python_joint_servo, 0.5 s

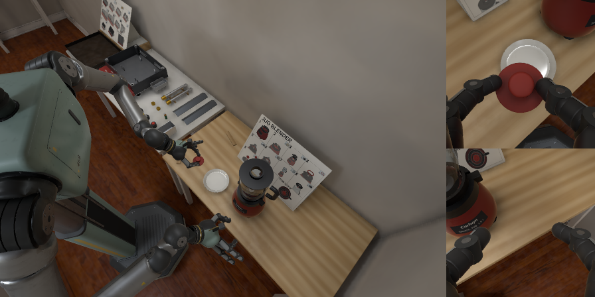R joints -14 39 -12 125 -10 -53 137, 526 -266 251, 76 4 -65, 5 -100 0, 61, tips 0 -40 145, 23 103 129, 0 39 147, -23 102 129. L joints 17 44 -71 125 21 -67 134, 457 96 206, 65 -15 -74, -25 -97 -2, 33, tips 0 24 145, 23 -89 140, 0 -26 147, -23 -83 143. Torso joints 927. Base. Camera 453 -448 1131, 13 52 -84, 97 -23 0
right.servo_j([-0.250, 0.677, -0.209, 2.181, -0.180, -0.927, 2.388])
right.gripper.move(0.061)
right.move_thumb(0.000, -0.040, 0.145)
right.move_index(0.023, 0.103, 0.129)
right.move_middle(0.000, 0.039, 0.147)
right.move_ring(-0.023, 0.102, 0.129)
left.servo_j([0.299, 0.770, -1.232, 2.179, 0.362, -1.163, 2.336])
left.gripper.move(0.033)
left.move_thumb(0.000, 0.024, 0.145)
left.move_index(0.023, -0.089, 0.140)
left.move_middle(0.000, -0.026, 0.147)
left.move_ring(-0.023, -0.083, 0.143)
torso.move(0.927)
base.move(0.000, 0.000, 0.000)

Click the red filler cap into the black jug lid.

right.servo_j([-0.251, 0.677, -0.208, 2.183, -0.182, -0.928, 2.390])
left.servo_j([0.465, 0.498, -1.136, 2.187, 0.345, -1.539, 2.267])
left.gripper.move(0.018)
left.move_thumb(0.000, -0.001, 0.133)
left.move_index(0.023, -0.088, 0.140)
left.move_middle(0.000, 0.015, 0.126)
left.move_ring(-0.023, -0.078, 0.145)
